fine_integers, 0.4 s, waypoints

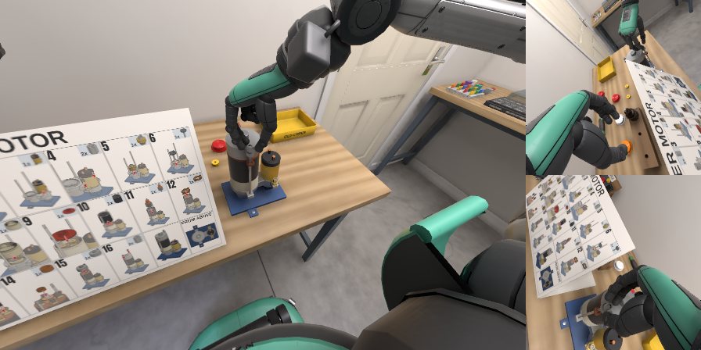R 378 -123 219, 0 -1 -100, 72 69 0, 15, tips 15 31 124, 24 62 125, 7 62 125, -10 41 66, -21 39 59. L 494 212 338, 1 0 -100, -18 98 0, 41, tips 15 -19 124, 24 -75 126, 6 -75 126, -10 -40 66, -21 -39 59. Base. Camera 137 -34 421, 60 -30 -75, -39 -92 5
37781,-12343,21938,12279,28857,-63,1541,1510,3139,12436,2426,6178,12541,656,6182,12549,-997,4051,6560,-2126,3906,5949,49442,21181,33817,-2874,31167,25,4107,1502,-1895,12423,2369,-7501,12560,624,-7503,12555,-981,-4042,6621,-2097,-3916,5925,0,0,0

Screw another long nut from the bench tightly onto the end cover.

38073,-12324,21875,-1107,31440,51,1527,1437,3119,12438,2438,6198,12484,657,6175,12552,-999,4052,6502,-2067,3903,5904,49477,21249,33741,-2876,31174,28,4096,1500,-1871,12422,2359,-7526,12557,621,-7531,12550,-987,-4060,6626,-2151,-3949,5887,-9,-11,-2
